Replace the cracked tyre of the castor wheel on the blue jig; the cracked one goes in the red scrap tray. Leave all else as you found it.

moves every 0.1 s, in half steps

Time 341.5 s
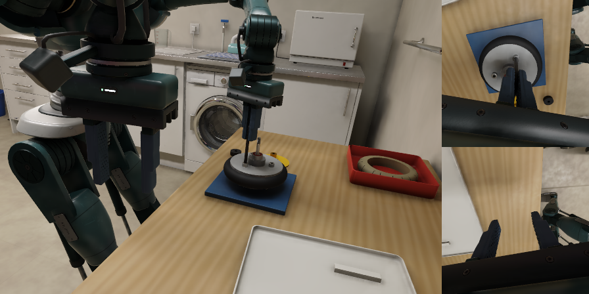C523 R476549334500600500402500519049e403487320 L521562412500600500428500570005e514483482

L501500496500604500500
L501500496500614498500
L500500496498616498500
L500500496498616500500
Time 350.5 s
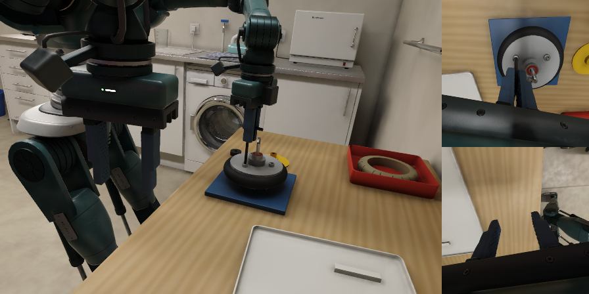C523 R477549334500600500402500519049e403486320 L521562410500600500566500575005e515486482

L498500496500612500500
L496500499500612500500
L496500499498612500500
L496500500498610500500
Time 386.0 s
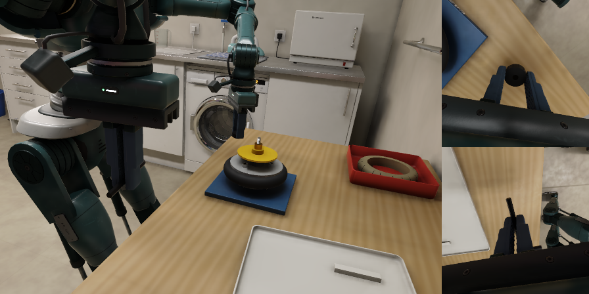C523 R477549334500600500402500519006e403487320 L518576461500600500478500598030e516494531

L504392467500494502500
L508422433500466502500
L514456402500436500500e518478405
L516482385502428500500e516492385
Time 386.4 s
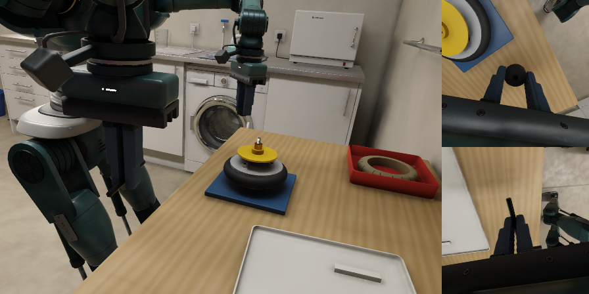C523 R477549334500600500402500519006e403487320 L520558448500600500454500589030e518485520

L517494379500430500500e507504380
L515502381498432500500e498508383
L516500387498436500500e489508393
L513500408500448498500e485508409
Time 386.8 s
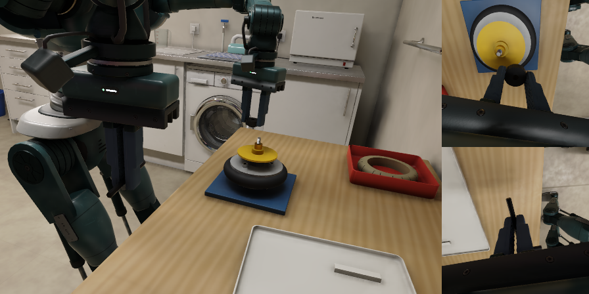C523 R477549334500600500402500519006e403488320 L524557425499600500420499560030e518486495

L510502432500464498500
L506502465498482498500
L503502492498494500500
hold
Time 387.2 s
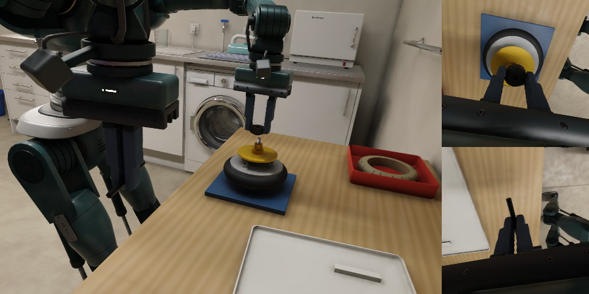C523 R477549334500600500402500519006e403487320 L525557413500600500408500540030e516488486

hold
Re502490500 L505502511
L511506521
L510514519
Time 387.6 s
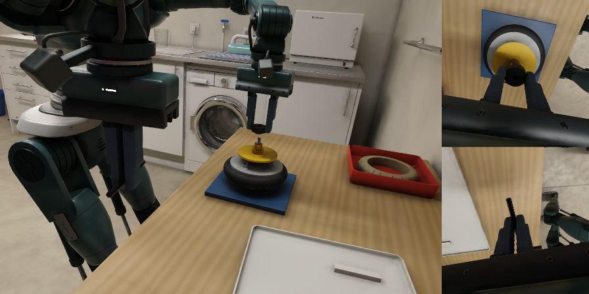C523 R477549334500600500402500519006e403486320 L526558415500600499408500540030e517487488

L505520511
L502514504
hold
hold
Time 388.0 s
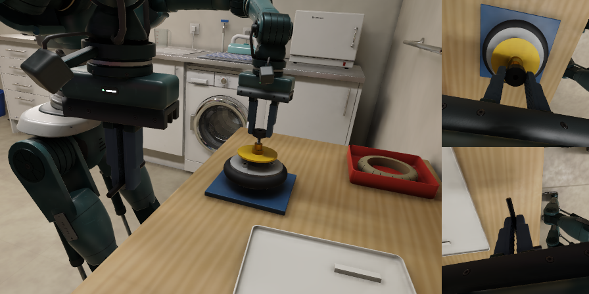C523 R477549334500600500402500519006e403486320 L527561417500600500408500540030e517489489

hold
L500502500
L500504500
L500508500
L500510500
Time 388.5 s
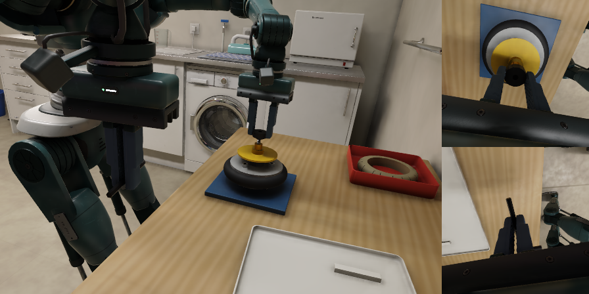C523 R477549334500600500402500519006e403486320 L527561417500600500408500540030e517489489

L500510500
L500510500
L500508500
L500500500
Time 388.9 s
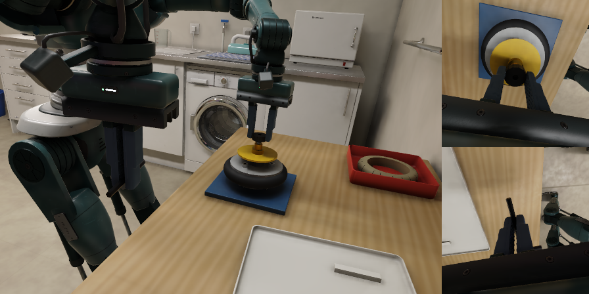C523 R477549334500600500402500519006e403486320 L527563417500600500408500540030e517490489

hold
hold
hold
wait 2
L500500500500524500500
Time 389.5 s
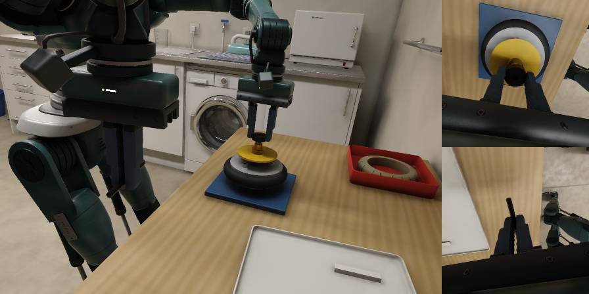C523 R477549334500600500402500519006e403486320 L527563417500600500409500542030e517490489

L502500500500554498500
L502500500500580498500
L500500500500598498500
L500500500498608498500
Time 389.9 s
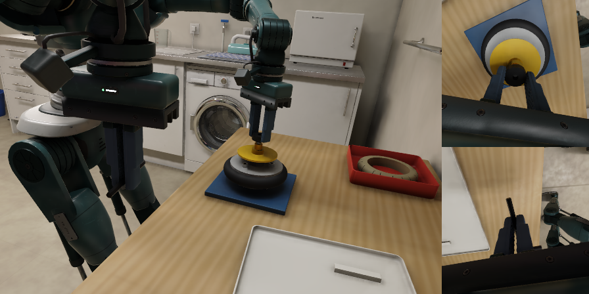C523 R477549334500600500402500519006e403486320 L527563417500600500452500588030e517491489

L500500498498608498500
L500500498498608498500
L500500498498610498500
L500500500498610498500
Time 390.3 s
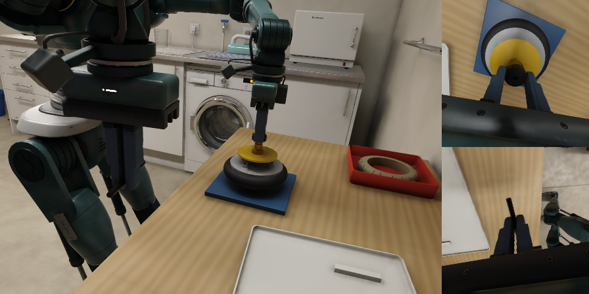C523 R477549334500600500402500519006e403486320 L527563417500600501532499595030e517492489

L500500500496610499500
L500500500496608499500
L500500500496608500500
L498500500498608500500
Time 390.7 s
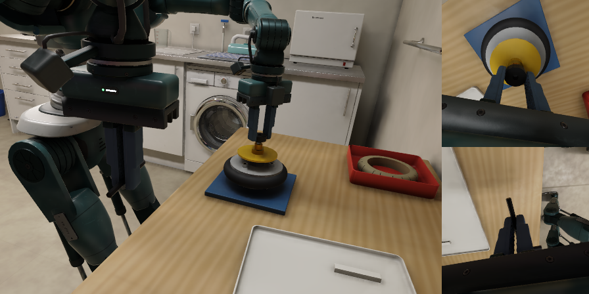C523 R477549334500600500402500519006e403486320 L527563417501600500587499550030e517493489

L498500500498608500500
L498500500498610502500
L500500500498610500500
L500500500498608500500
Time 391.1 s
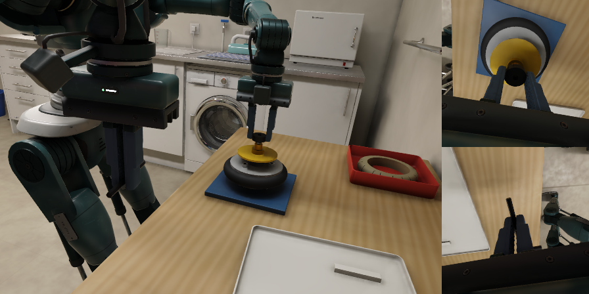C523 R477549334500600500402500519006e403486320 L527563417500600499592500461030e517494490

L500500502500608500500
L500500502500608500500
L500500502500608500500
L500500502498610498500
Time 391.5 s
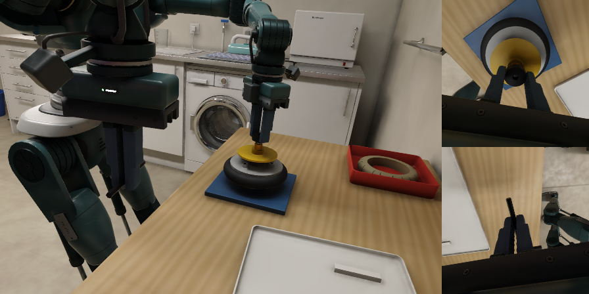C523 R477549334500600500402500519006e403486320 L527563417499600500534500406030e517495490

L500500502498610498500
L500500502498608498500
L500500502498610498500
L500500500498610498500
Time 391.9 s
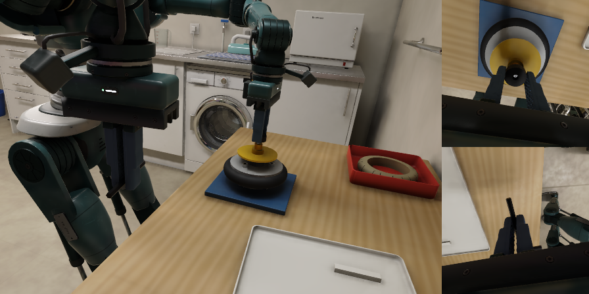C523 R477549334500600500402500519006e403486320 L527563417499600500454500411030e517495490

L500500500498604498500e500492502
L502500500498588498500
L502500500498566500500
L500500500498536500500
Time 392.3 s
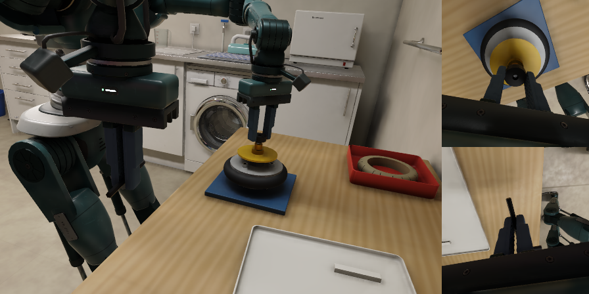C523 R477549334500600500402500519006e403486320 L527563417500600501412500452030e517494489

L500500500498512500500
hold
hold
L500500500500500500510
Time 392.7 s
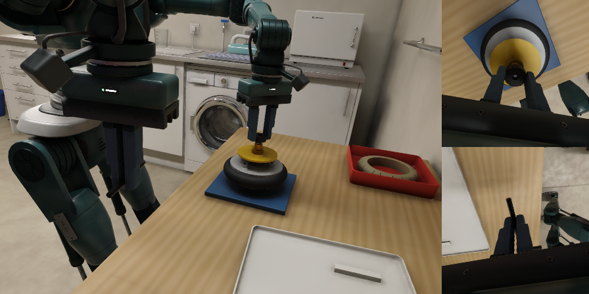C523 R477549334500600500402500519006e403486320 L527563417500600500411500454031e517494489

L500500500500496500507
L500500500500476500500
L500500500500450500500
L500500500500422502500
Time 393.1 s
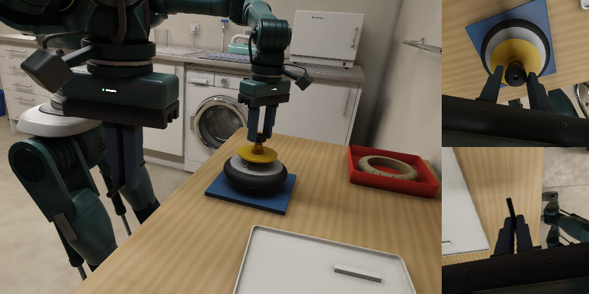C523 R477549334500600500402500519006e403486320 L527563417500600501426501432037e517494489

L500500500500400502500
L500500500500392500500
L500500500500392500500
L498500500500392500500
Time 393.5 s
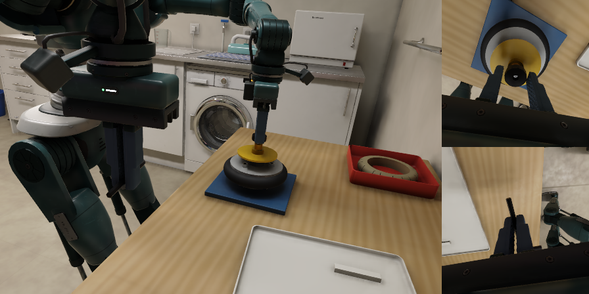C523 R477549334500600500402500519006e403486320 L527563417500600500498500400037e517494489

L498500500500390500500
L500500500500390500500
L500500500500392502500
L500500500500392502500
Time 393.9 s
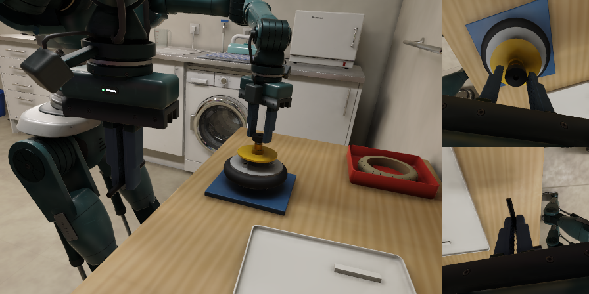C523 R477549334500600500402500519006e403486320 L527563417500600500565500424037e517494490

L500500500500390500500
L500500500500390500500
L500500500500390502500
L502500498502392502500
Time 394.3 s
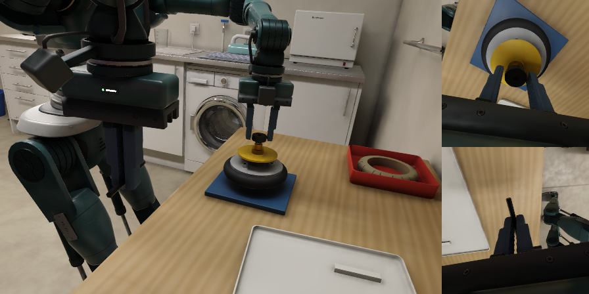C523 R477549334500600500402500519006e403486320 L527563417500600500600500507037e517494490

L502500498502392500500e499488492
L500500500500390500500
L500498500500392500500
L500500500500390502500
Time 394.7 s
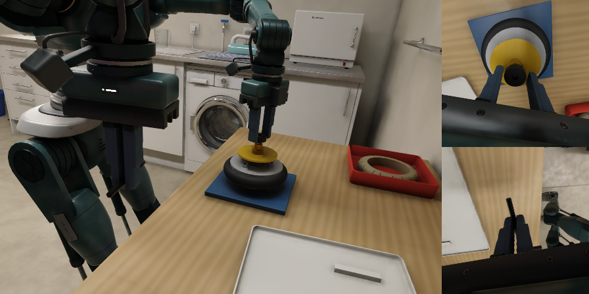C523 R477549334500600500402500519006e403486320 L527563417500600500563500578037e517492489

L500500500500390502500
L500500500502390500500
L500500500502392500500
L500500500500392500500
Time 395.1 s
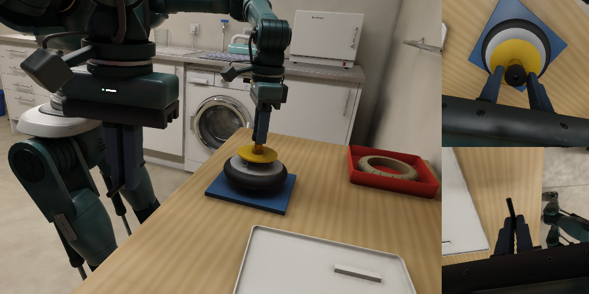C523 R477549334500600500402500519006e403486320 L527563417500600500496500600037e517491489

L502500500500394500500
L500500502500412502500
L500500500500434502463
L500500500502464500500
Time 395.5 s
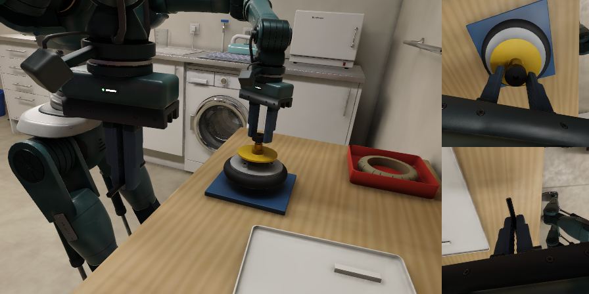C523 R477549334500600500402500519006e403486320 L527563417500600500432500574032e517491489

L500500500502488500500
L500500498500498500500
L500500498500504500500
L500500498500526500500
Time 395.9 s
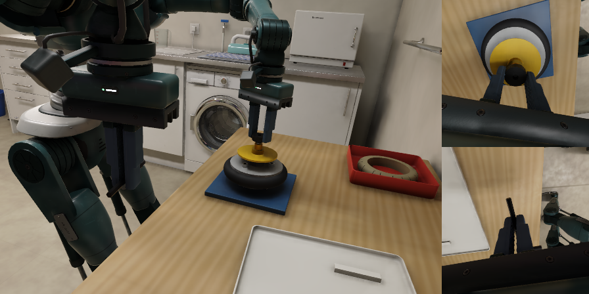C523 R477549334500600500402500519006e403486320 L527563417500600500433500575031e517491489

L500500498498552500500
L500500498498580500500
L500500498498600500500
L500500498498608500500
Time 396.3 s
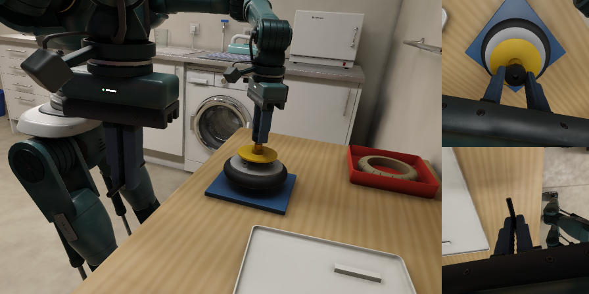C523 R477549334500600500402500519006e403486320 L527563417500600500480500598031e517492489

L498500498498610500500
L498500500498610500500
L498500500498610500500
L498500500498610500500
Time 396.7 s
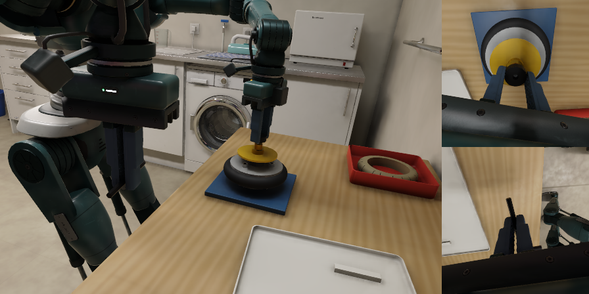C523 R477549334500600500402500519006e403486320 L527563417500600501567499574031e517493489

L498500500498610500500
L498500500498608500500
L498500502498608500500
L498500502498610500500
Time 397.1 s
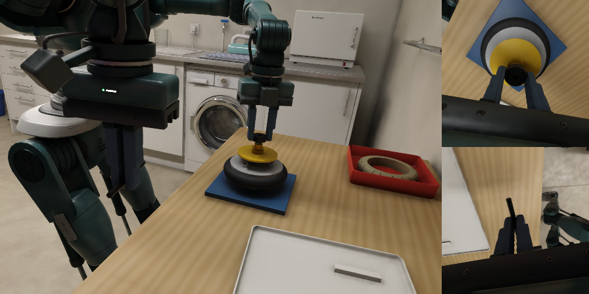C523 R477549334500600500402500519006e403486320 L527563416501600500600499501031e517494489

L498500502498610500500
L500500502498610500500
L500500502500610500500
L500500502500610500500e500494498
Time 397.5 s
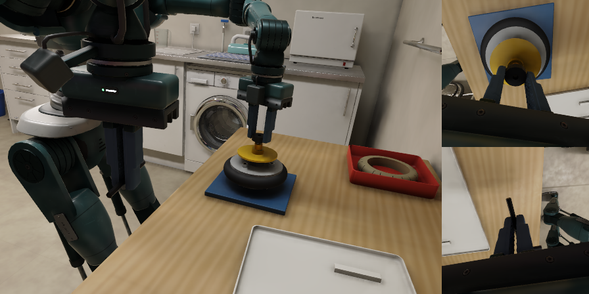C523 R477549334500600500402500519006e403486320 L527564416500600500575500434031e517494489

L500500502498608500500
L500500502498608500500
L502500502498610500500
L502500502498610498500
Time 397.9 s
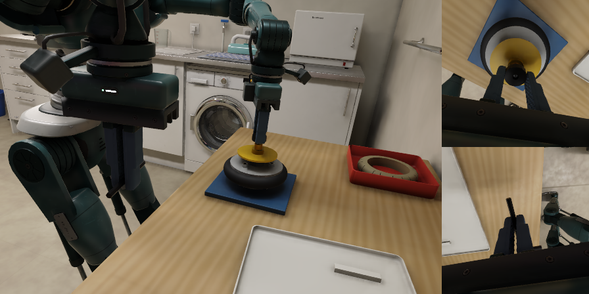C523 R477549334500600500402500519006e403486320 L527564417500600501492501400031e517494489

L502500502498610498500
L502500502498610500500
L502500500498606500500
L502500500498588500500
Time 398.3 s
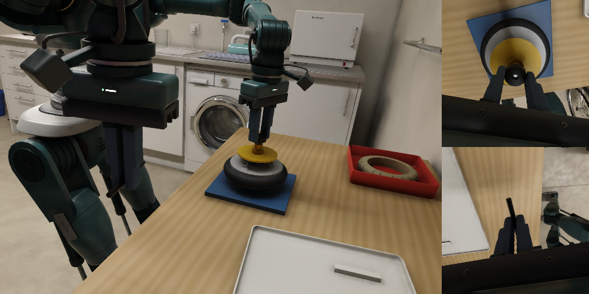C523 R477549334500600500402500519006e403486320 L527564417500600501423501436031e517495489

L502500500498566500500
L502500500498536500500
L502500500498512500500
hold
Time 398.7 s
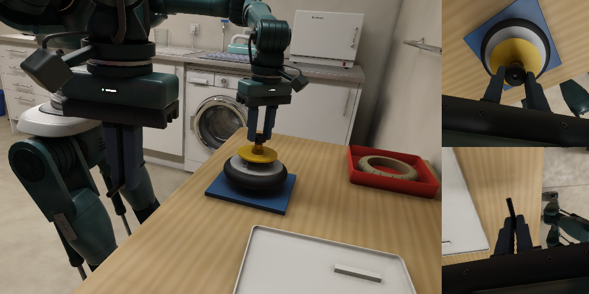C523 R477549334500600500402500519006e403486320 L527564417500600501410501456031e517495489

hold
L502500500498500500510
L502500500498500500507
hold
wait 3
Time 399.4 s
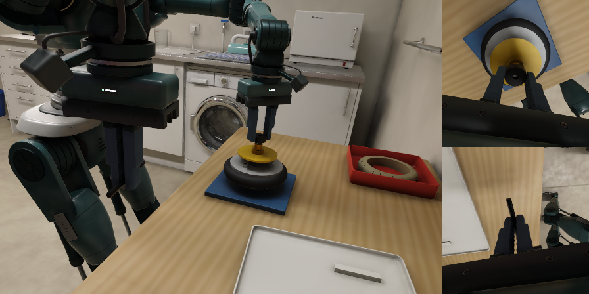C523 R477549334500600500402500519006e403486320 L527564417501600501410501456035e517495489

hold
hold
L498500500500486500500
L498500500500462500500
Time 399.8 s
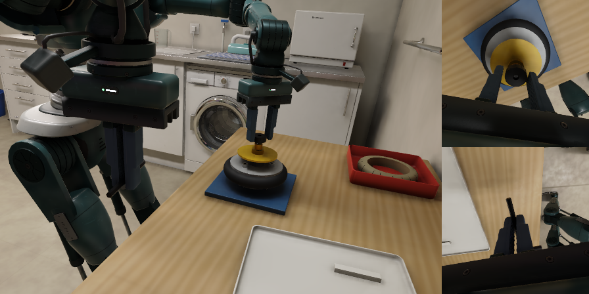C523 R477549334500600500402500519006e403486320 L527564417500600500412500452038e517495490

L500500500500434502500
L500500500500408502500
L500500500500394500500
L500500500500392500500
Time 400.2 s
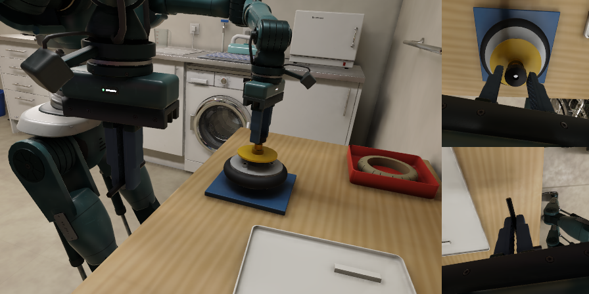C523 R477549334500600500402500519006e403486320 L527564417500600500458500409038e517495490

L500500500500392500500
L500500500500392502500
L500500500502390502500e499492494
L500500500502390502500
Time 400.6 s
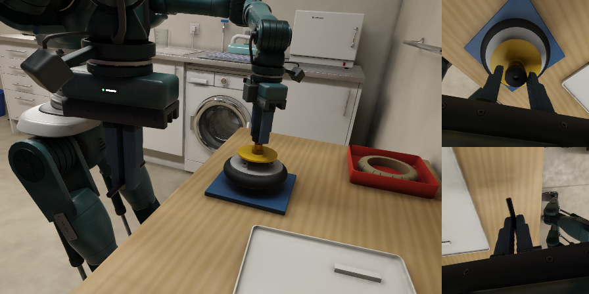C523 R477549334500600500402500519006e403486320 L527564417500600500538500408038e517494489

L498500498500390500500
L500500498500390500500
L500500500500390500500
L500500500500392500500
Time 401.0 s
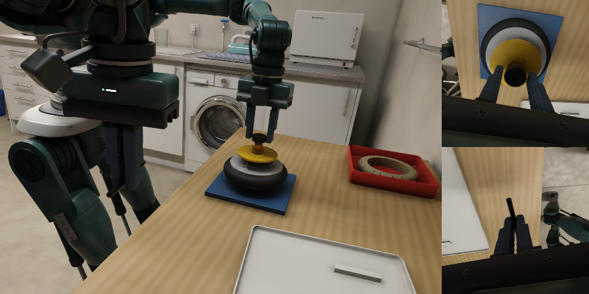C523 R477549334500600500402500519006e403486320 L527564417500600500594500466038e517494489

L500500500500392500500
L500500500500390502500
L500500500502390502500
L502500500502390502500
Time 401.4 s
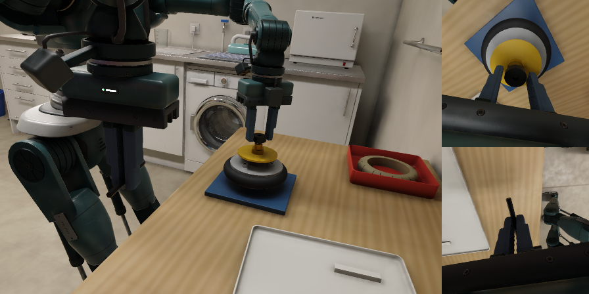C523 R477549334500600500402500519006e403486320 L527564417500600500589500546038e517493489

L500498500500390500500
L500500500500390500500
L500500500502390500500
L500500500502392502500
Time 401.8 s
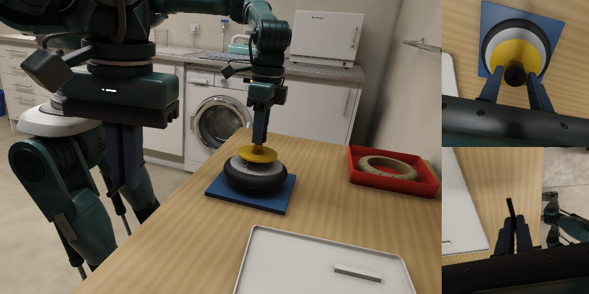C523 R477549334500600500402500519006e403486320 L527564417500600500526500597038e517493489

L500500500500390500500
L500500500500390500500e502490498
L500500500500402502500
L500500500500422502500
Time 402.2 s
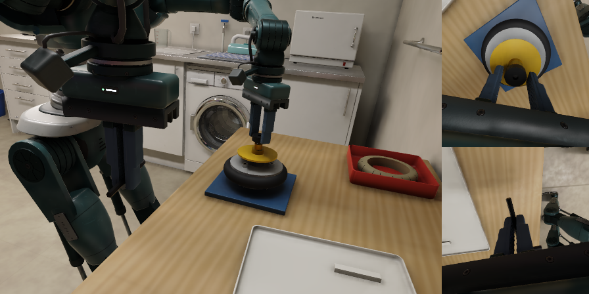C523 R477549334500600500402500519006e403486320 L527564417500600500449500586038e517491489

L500500500502448500462
L500500500500476500500
L500500500
hold
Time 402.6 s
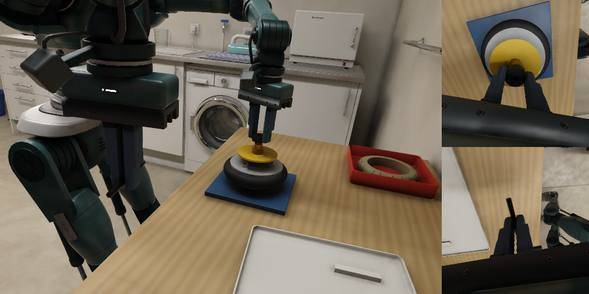C523 R477549334500600500402500519006e403486320 L527564417500600500430500572029e517491489

L502500500500514500500
L500500500500538500500
L500500500500566498500
L500500500500592498500
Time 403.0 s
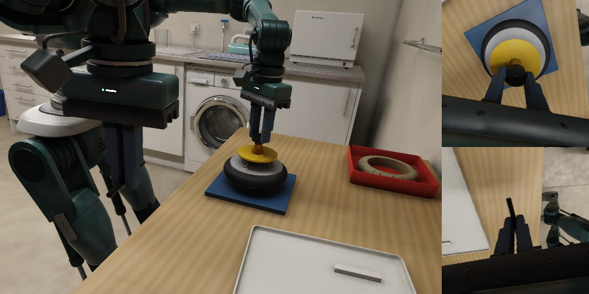C523 R477549334500600500402500519006e403486320 L527564417500600500446500584029e517492489

L500500500498604500500
L500500500498610500500
L500500500498610498500
L500500500498610498500
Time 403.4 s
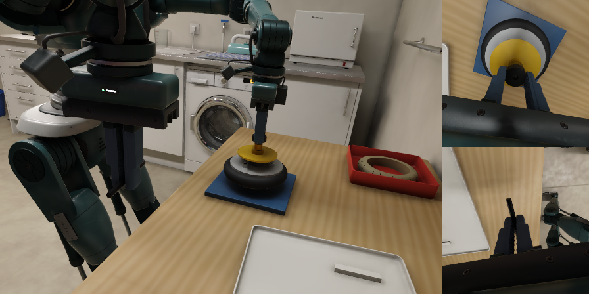C523 R477549334500600500402500519006e403486320 L527564417500600501531499595029e517493489

L500500500498610500500
L500500500498608500500
L500500500498610500500
L500500500498610500500
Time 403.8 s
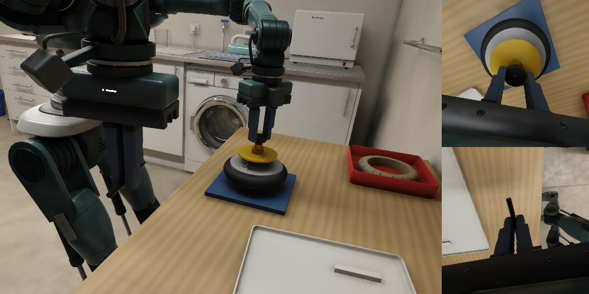C523 R477549334500600500402500519006e403486320 L527564417500600501586499551029e517493489

L500500500496610500500
L500500500496610500500
L500500500498608500500
L500500500498608500500
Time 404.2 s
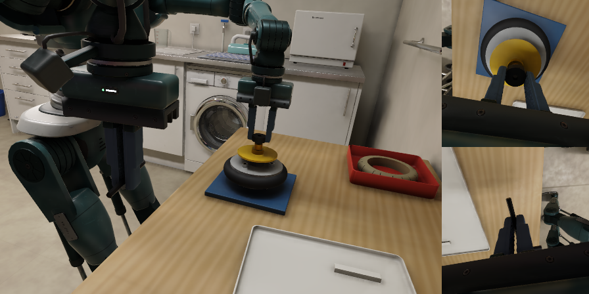C523 R477549334500600500402500519006e403486320 L527564417500600500592500461029e517494489

L500500502498610500500
L500500502498610500500
L500500502498610500500
L500500502498610500500
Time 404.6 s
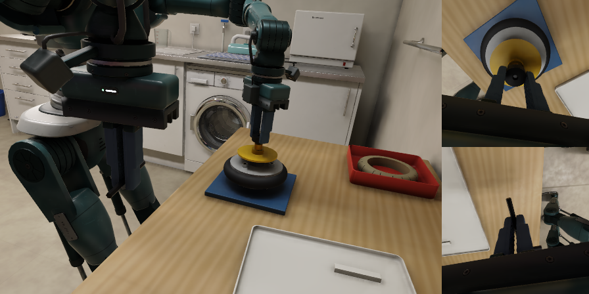C523 R477549334500600500402500519006e403486320 L527564417500600501533501406029e517495489

L500500502498610500500
L500500502498610500500
L500500502498610500500
L500500500498610500500
